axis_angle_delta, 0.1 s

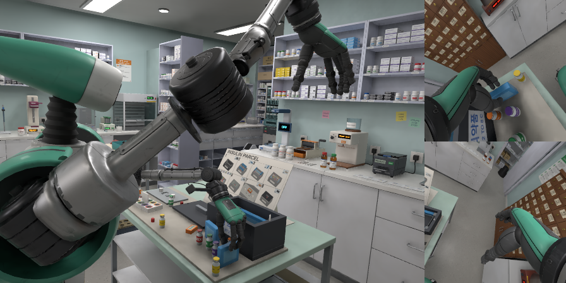R 569 -135 556, -1 0 -100, 100 0 -1, 96, tips 15 -12 123, 21 106 124, 4 106 125, -13 107 122, -28 104 102. L 477 90 77, 1 -4 -100, -31 95 -4, 28, tips 15 -25 124, 24 -68 126, 6 -68 126, -10 -40 66, -21 -39 59. Base. Camera 96 -665 523, 38 91 -15, 93 -38 4

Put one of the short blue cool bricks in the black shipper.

right position: 0.0 0.0 0.0
left position: 0.0 0.0 -0.2; rotation: 0.82 -0.56 -0.11 0.4; gripper: 2.8; thumb: 0.0 0.0 0.0; index: 0.0 0.0 0.0; middle: 0.0 0.0 0.0; ring: 0.0 0.0 0.0; little: 0.0 0.0 0.0
base: 0.0 0.0 0.0
